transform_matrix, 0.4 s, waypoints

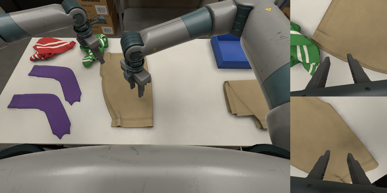R 437 41 894, -3 1 -100, -75 -66 1, 49. L 635 249 895, 8 -3 -100, -75 -66 -4, 49. Base. Head 0 63. Camera 120 2 1456, 45 0 -89, 0 -100 0
right matrix: 0.661 -0.750 -0.027 0.437 -0.750 -0.662 0.013 0.041 -0.028 0.011 -1.000 0.894; gripper: 0.049
left matrix: 0.658 -0.749 0.080 0.635 -0.749 -0.661 -0.035 0.249 0.079 -0.037 -0.996 0.895; gripper: 0.049
base: 0.000 0.000 0.000
head: 0.001 1.097

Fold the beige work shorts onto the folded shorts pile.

right matrix: 0.287 -0.958 -0.002 0.503 -0.958 -0.287 0.004 0.000 -0.004 0.000 -1.000 0.905; gripper: 0.056
left matrix: 0.285 -0.958 0.023 0.584 -0.958 -0.285 -0.015 0.251 0.021 -0.018 -1.000 0.906; gripper: 0.053
